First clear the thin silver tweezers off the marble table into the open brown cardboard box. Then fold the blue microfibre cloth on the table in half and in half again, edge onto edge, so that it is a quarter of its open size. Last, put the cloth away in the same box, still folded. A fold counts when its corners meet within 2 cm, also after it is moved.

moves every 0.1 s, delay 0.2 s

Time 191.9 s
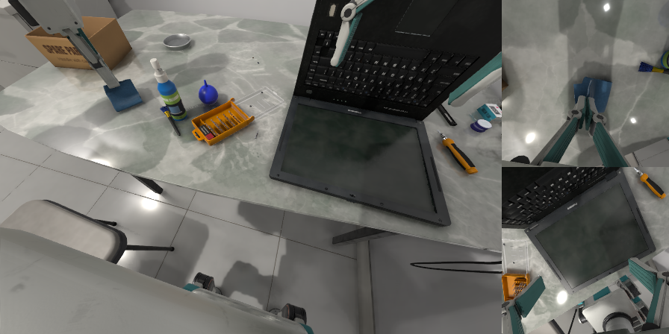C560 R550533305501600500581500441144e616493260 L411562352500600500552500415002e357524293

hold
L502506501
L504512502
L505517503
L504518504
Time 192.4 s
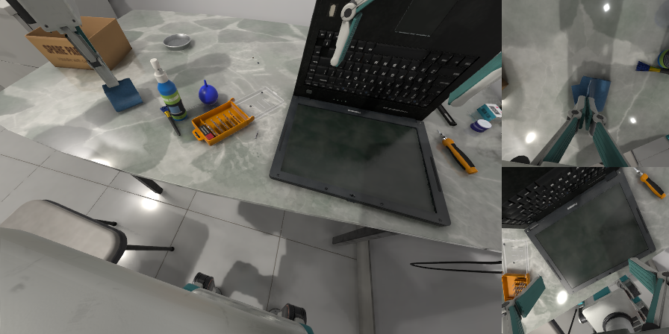C560 R550533305501600500581500441144e616493260 L411561352500600500552500415002e357524293

L502516503
L501515503
L500510502
hold
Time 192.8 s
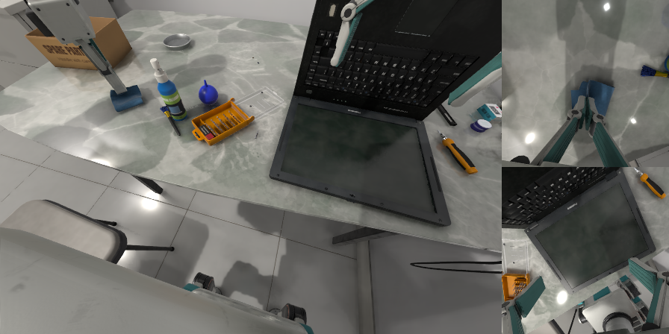C560 R550533305501600500581500441144e616493260 L412567353500600500552500414002e357527294

hold
hold
L500493497
L501484493
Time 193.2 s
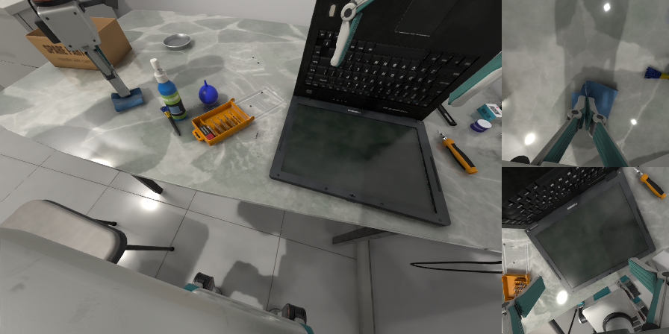C560 R550533305501600500581500441144e616493260 L413570353500600500552500415002e357528294

L503475486500500501500
L507472480
L511476474
L515482470
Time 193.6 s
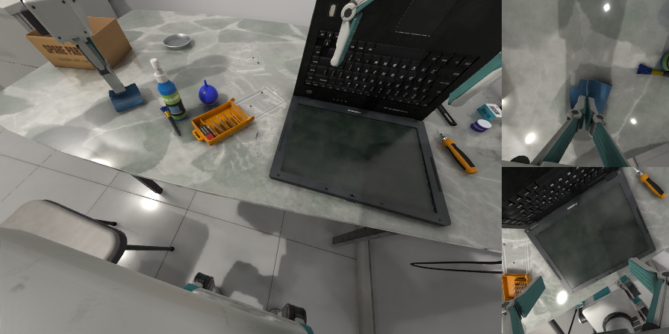C560 R550533305501600500581500441144e616493260 L413564350500600501552501415002e357526293

L517493467
L519503466
L518513469
L517519472
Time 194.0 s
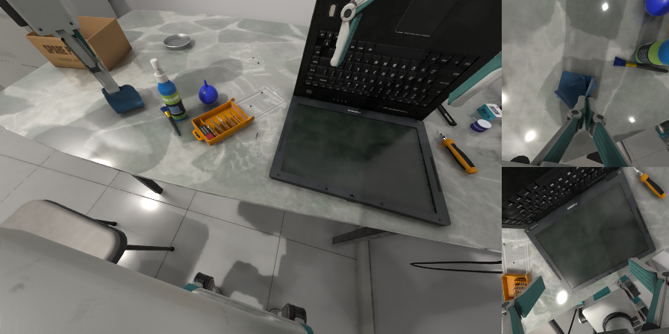C560 R550533305501600500581500441144e616493260 L418559340499600501552501414002e355522292

L514523477
L512525481
L509524486
L506520490
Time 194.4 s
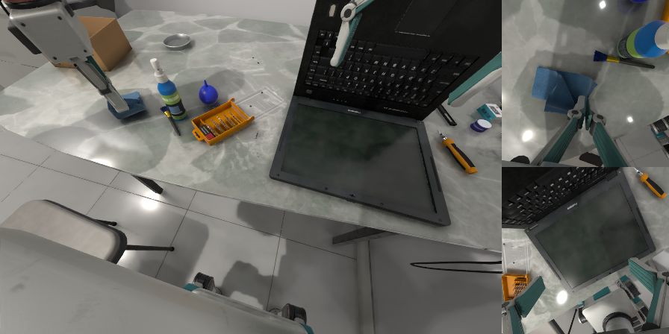C560 R550533305501600500581500441144e616493260 L423565330499600500552501415002e354523290

L503513494
hold
hold
hold
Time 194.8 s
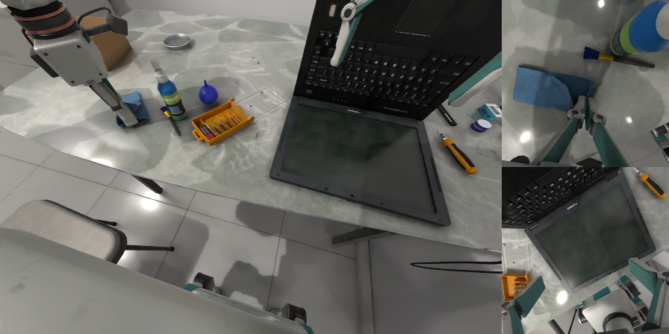C560 R550533305501600500581500441144e616493260 L426571327499600500552500415002e353526289

L501499499500500499525
L502499498
L503498496
L504498495
L504496494
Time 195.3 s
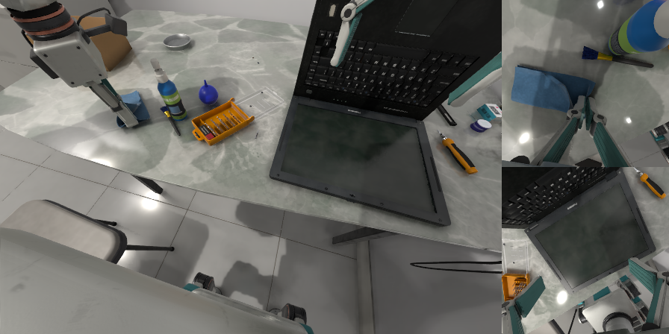C560 R550533305501600500581500441144e616493260 L426571327500600500552500415009e353526289

L504495494
L502491496
L501487498
L501485500
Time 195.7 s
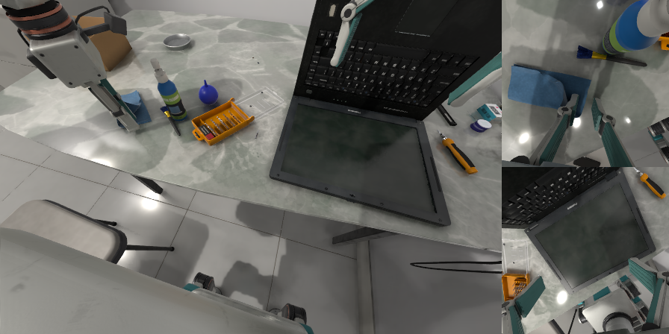C560 R550533305501600500581500441144e616493260 L427570325500600500552500415027e353526289

L500486500
L500491501
L500496500
hold
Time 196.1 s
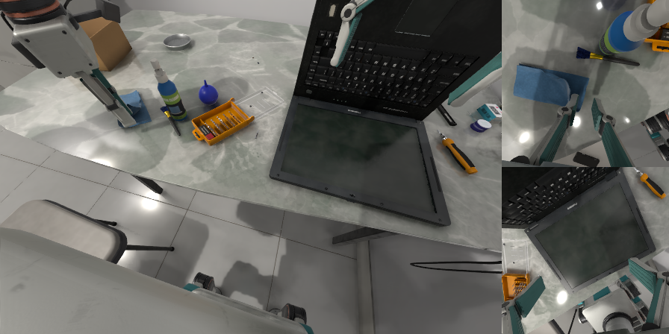C560 R550533305501600500581500441144e616493260 L427565324500600500552500415027e354524290

hold
L500500500
hold
hold
